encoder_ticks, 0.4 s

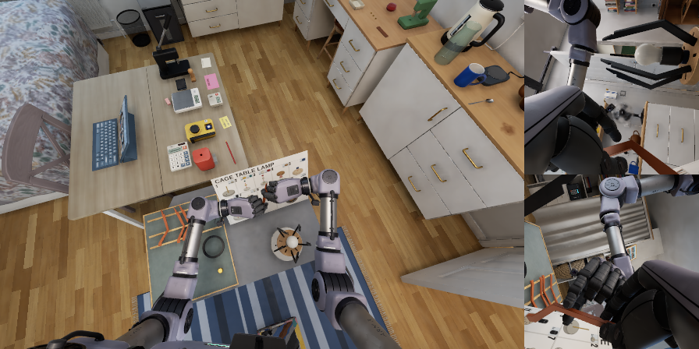R joints 11 -6 87 73 -101 -123, 427 7 281, 25 73 -63, -62 62 47, 0, tips 15 39 124, 21 53 125, 5 53 125, -12 43 56, -28 40 51. L joints -6 0 93 88 -77 -139, 398 20 237, 60 -66 -46, 41 74 -52, 9, tips 15 -29 125, 22 -63 126, 5 -43 72, -11 -40 64, -27 -38 58. Torso joints 639. Base. Head 5 69. Camera 216 5 1006, 36 3 -93, 9 -100 0
2173,1984,3038,2879,895,647,0,15,39,124,21,53,125,5,53,125,-12,43,56,-28,40,51,1978,2052,3101,3050,1175,469,9,15,-29,125,22,-63,126,5,-43,72,-11,-40,64,-27,-38,58,639,0,0,2048,2106,2829

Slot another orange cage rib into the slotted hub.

2173,1983,3039,2879,895,647,0,19,65,112,20,38,119,5,41,119,-12,43,56,-27,40,51,1963,2063,3125,3058,1176,480,9,15,-29,125,21,-63,126,5,-43,74,-11,-40,66,-27,-38,60,639,0,0,2048,2106,2830
